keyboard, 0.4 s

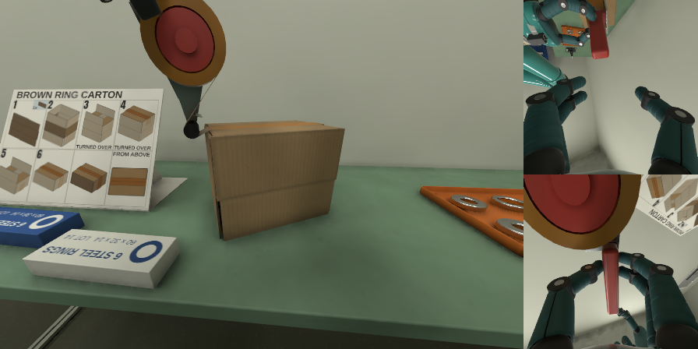R -163 -145 281, -36 -2 93, -84 43 -32, 15, tips 0 -16 145, 12 16 146, -12 16 146. L -257 -308 266, 81 41 41, -36 -20 91, 70, tips 0 44 145, 12 -43 147, -12 -43 146. Base. Head -8 22. Camera 231, 0 38 93, 100 0 0

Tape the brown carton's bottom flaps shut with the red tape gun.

R> a51 f23 s21 i6 l15 x15 thumb 0 -1 1 index 0 -2 -1 L> d1 r2
